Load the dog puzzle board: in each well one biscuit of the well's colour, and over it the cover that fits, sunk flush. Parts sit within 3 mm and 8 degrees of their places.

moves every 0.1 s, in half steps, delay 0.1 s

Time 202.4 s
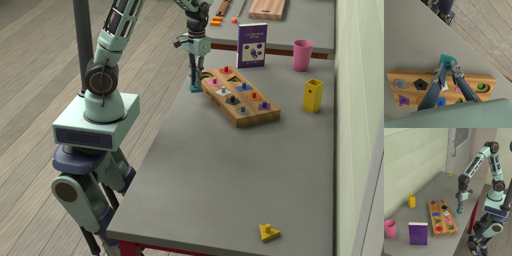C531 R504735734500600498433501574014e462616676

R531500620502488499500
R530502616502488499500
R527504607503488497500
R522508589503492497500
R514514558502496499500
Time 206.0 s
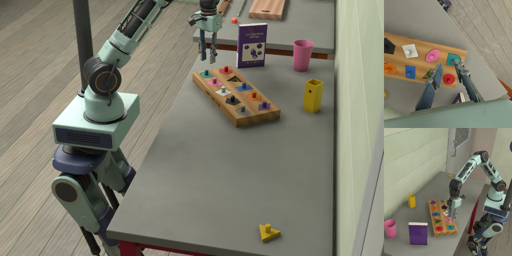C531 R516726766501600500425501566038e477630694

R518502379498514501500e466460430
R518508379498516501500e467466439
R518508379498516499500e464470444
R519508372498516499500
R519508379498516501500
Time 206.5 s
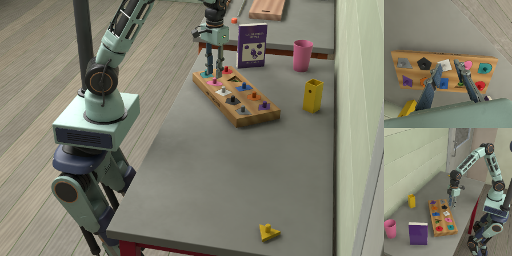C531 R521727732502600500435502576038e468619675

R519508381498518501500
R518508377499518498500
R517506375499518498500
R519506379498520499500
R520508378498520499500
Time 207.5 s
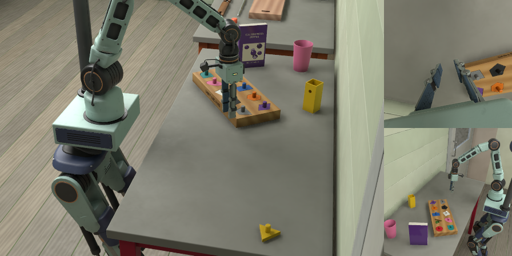C531 R530731668504600499464502593038e454613657

R520508378498520499500
R522508376499522498500
R520508376499522498500
R518508377499520498500
R518506379499518498500e517522448
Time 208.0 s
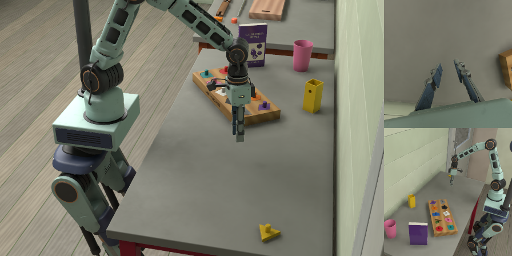C531 R536733630505600499486502599038e458616646

R518506377499520498500
R519508379499520496500
R519508381499518496500
R520508378499518498500
R520508376499518498500
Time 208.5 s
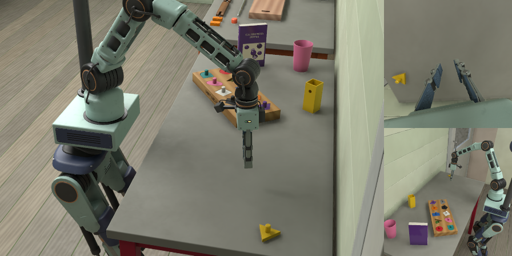C531 R541735597507600498504501600038e464624632

R520508378499516498500
R520506378499514496500
R520508376499514496500
R520510376499514498500
R519510387499512498500
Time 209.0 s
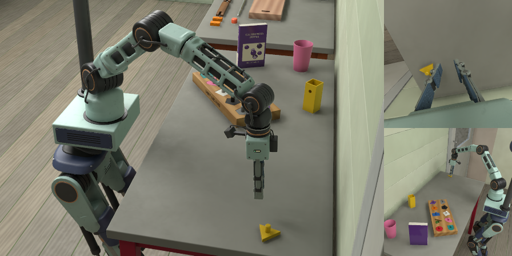C531 R546737562508600499518500598038e472640615

R517510402498510499500
R511512428498508499500
R509516456
R505510480
hold
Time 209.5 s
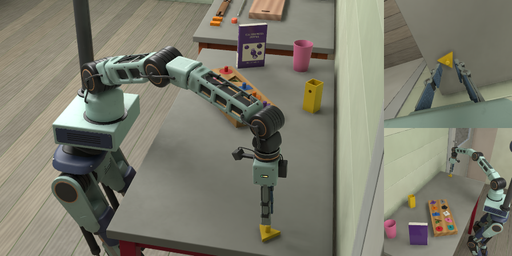C531 R548741543508600498525500597038e479661604

hold
hold
R502512499
R504526501
R504536501499500498500
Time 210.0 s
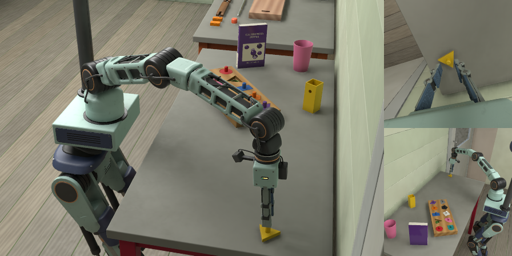C531 R549743542508600497525500597038e479662604

R502536501498500499488
R500528500
R500518500
R500510500
R500504500
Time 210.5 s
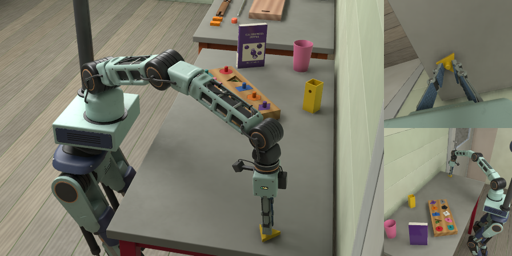C531 R549750542508600496525501597026e480663603

hold
R500500500500500500486
hold
hold
hold
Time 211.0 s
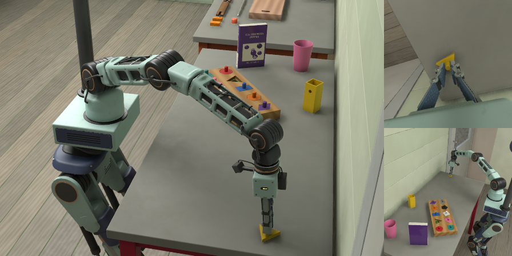C531 R549750542509600496525501597015e480663603

hold
R500500500502500499496
hold
hold
R500482500
R501462504
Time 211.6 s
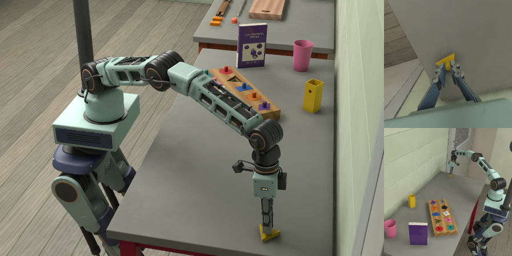C531 R549750542509600497525500597015e480664603

R499436519498498501500
R499426542500496500500
R496442578500490500500
R497472609501486502500e470412548
R495490626501482502500
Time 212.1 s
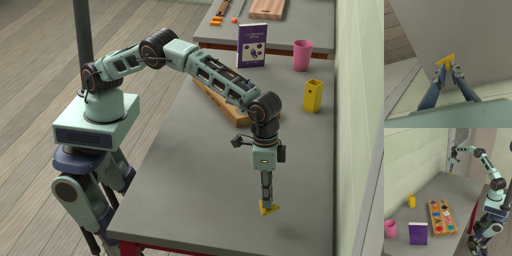C531 R549735555509600497520501598015e476650609

R495496626501480502500
R495498626502480501500
R495496626502478501500
R495496624502478501500
R496498628502476501500
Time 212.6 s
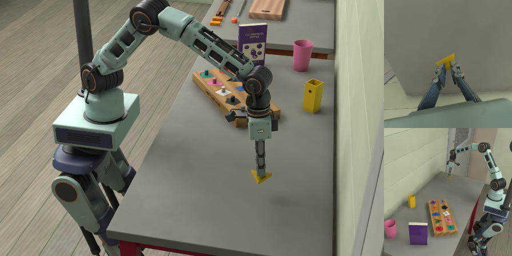C531 R548734589509600498501502600015e469631624

R497498625501476502500
R496498621501474502500
R495496626502474499500
R495496624502474499500
R495496624502474501500
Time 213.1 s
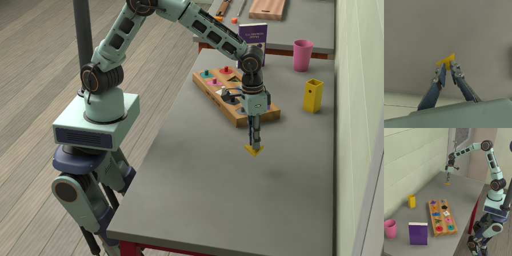C531 R547733624509600500477502597015e465622638

R497498625501472502500
R496498621501474502500
R497496623502474499500
R495496626502472499500
R495496626500472500500e511500524
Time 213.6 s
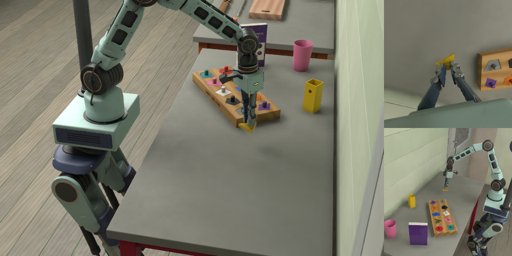C531 R546732658508600503453501588015e464619649

R496496621501472502500e515504523
R497498623502472501500
R498498627502474499500
R497498625500474500500
R495496626502474499500
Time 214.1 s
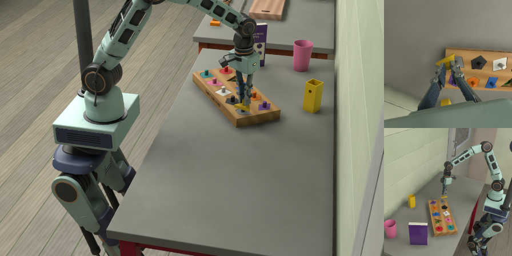C531 R546731693507600505432501573015e469620657

R494496622502476499500
R497496623502476499500
R498498627500476500500
R497498623500478500500
R495496624502480499500
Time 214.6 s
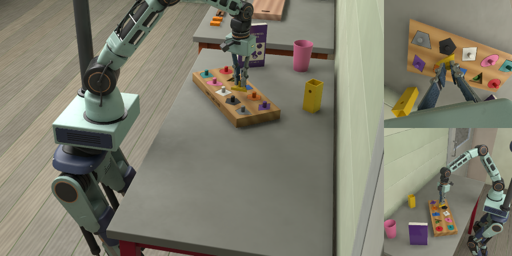C531 R545731727505600506417501556015e478625669

R495496624502482499500
R496500621502482499500
R497516609502484499500
R498530592502488499500
R500538554
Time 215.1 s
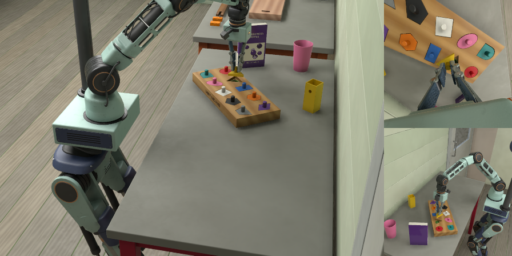C531 R543732759503600507409500541015e487636687

R500538521
R501522502e510510497
hold
R500500500500498500500
hold
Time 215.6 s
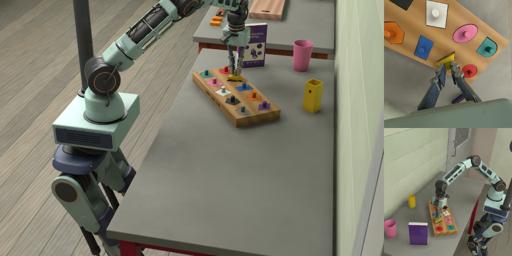C531 R544738764504600508408500540015e490642692

R500500500500500500500
R499500498
R499504498
R498508499
R498510501
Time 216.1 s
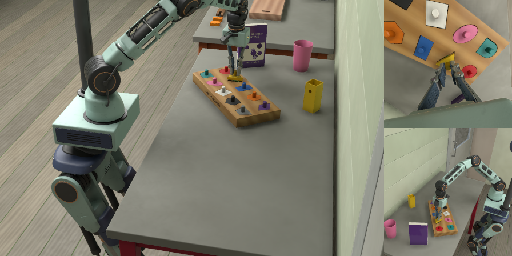C531 R543739764504600508408501540015e490642692

R500508500
R500508500
R500510500
R500510500
R500508500
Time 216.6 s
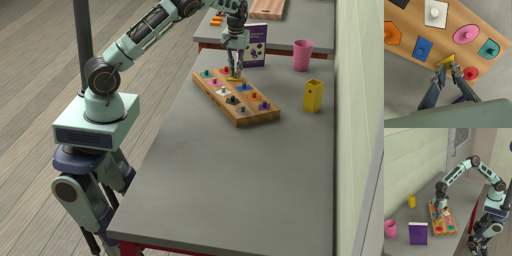C531 R543742764504600508408501540015e491642692

R500508500
R500508500
R500506500
hold
hold
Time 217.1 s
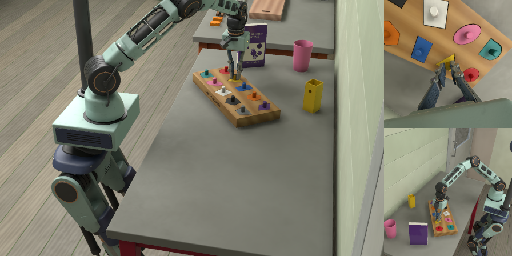C531 R543743764504600508408501540015e491643692

R500502500500500500511
hold
hold
hold
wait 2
R498488501
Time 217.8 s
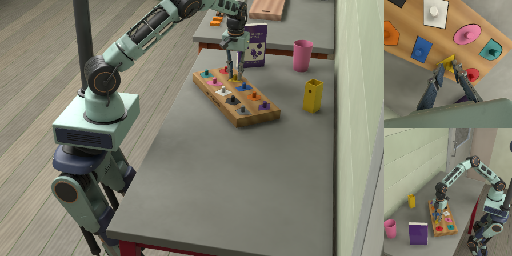C531 R543744764504600508408501540026e491643692

R498470501
R498444499500502500500
R494424493498504501540
R484406486497510503540
R470402475495516504540
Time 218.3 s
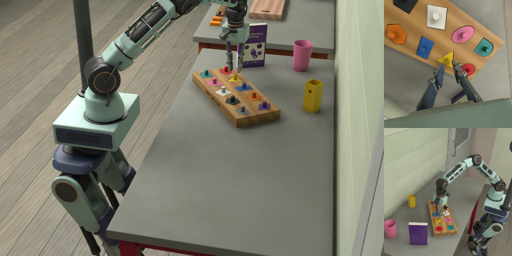C531 R543732763504600507409501541026e488639691

R462414469491520505540
R460430467489520507540
R471454477493516506529
R481472484495510504500
R492488492
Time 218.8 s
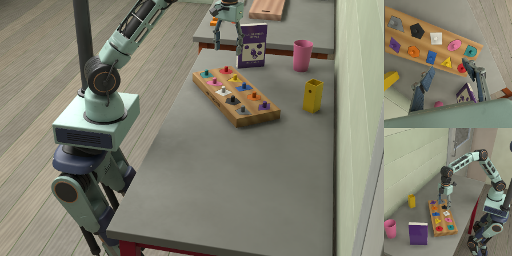C531 R534711756501600501417500555089e478629688

hold
R500502500500500500500
hold
hold
hold
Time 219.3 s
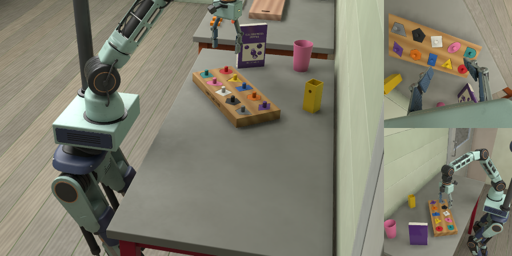C531 R532710755501600500418501557090e477628688

hold
hold
hold
hold
hold
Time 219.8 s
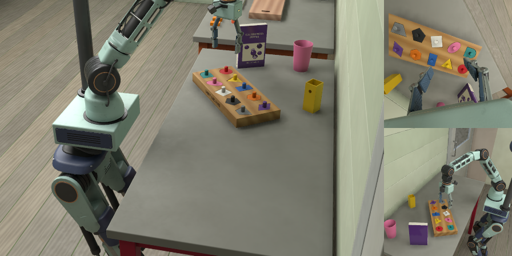C531 R532710755501600500418501557090e477628688

hold
hold
hold
hold
hold
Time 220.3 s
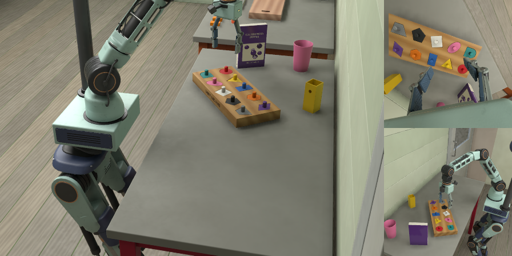C531 R532710755501600500418501557090e477628688

done
